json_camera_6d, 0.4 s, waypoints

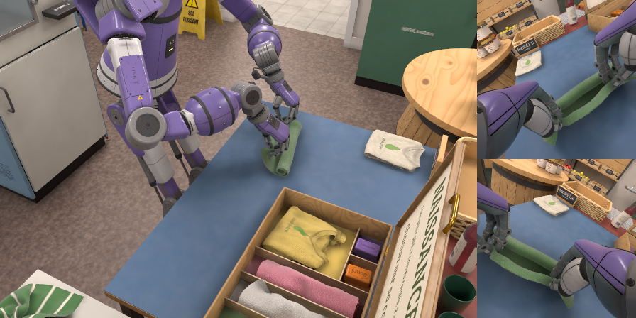R 105 -37 1313, -10 61 78, 96 27 -9, 1, tips 17 41 123, 21 57 125, 4 57 125, -12 51 122. L 140 -125 1419, -19 80 57, -92 -35 19, 0, tips 15 -43 123, 22 -57 125, 4 -55 125, -12 -51 120. Base. Camera 1699, 0 -75 -66
{"right": {"position": [0.105, -0.037, 1.313], "rotation": [0.272, -0.742, 0.612, 0.957, 0.273, -0.094], "gripper": 0.001, "thumb": [0.017, 0.041, 0.123], "index": [0.021, 0.057, 0.125], "middle": [0.004, 0.057, 0.125], "ring": [-0.012, 0.051, 0.122]}, "left": {"position": [0.140, -0.125, 1.419], "rotation": [-0.357, 0.490, -0.796, -0.916, -0.352, 0.194], "gripper": 0.000, "thumb": [0.015, -0.043, 0.123], "index": [0.022, -0.057, 0.125], "middle": [0.004, -0.055, 0.125], "ring": [-0.012, -0.051, 0.120]}, "base": [0.000, 0.000, 0.000]}

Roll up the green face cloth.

{"right": {"position": [0.125, -0.042, 1.302], "rotation": [0.241, -0.743, 0.624, 0.937, 0.346, 0.050], "gripper": 0.000, "thumb": [0.018, 0.058, 0.116], "index": [0.020, 0.045, 0.120], "middle": [0.005, 0.050, 0.122], "ring": [-0.012, 0.051, 0.122]}, "left": {"position": [0.161, -0.129, 1.408], "rotation": [-0.304, 0.513, -0.803, -0.896, -0.439, 0.059], "gripper": 0.000, "thumb": [0.018, -0.058, 0.116], "index": [0.020, -0.044, 0.120], "middle": [0.004, -0.050, 0.122], "ring": [-0.012, -0.051, 0.120]}, "base": [0.000, 0.000, 0.000]}
